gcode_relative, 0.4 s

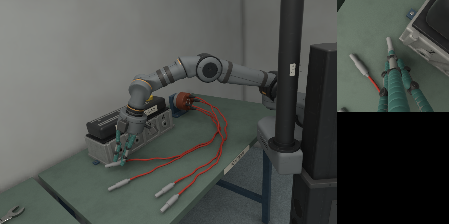R 65 723 47, -8 43 -90, 78 59 21, 21. Base. Camera -711 444 544, 92 8 -38, 4 -99 -13

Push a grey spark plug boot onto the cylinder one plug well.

G91 G1 X-1.8 Y-4.5 Z19.2 A-2.3 B0.0 C-15.1 S0.0
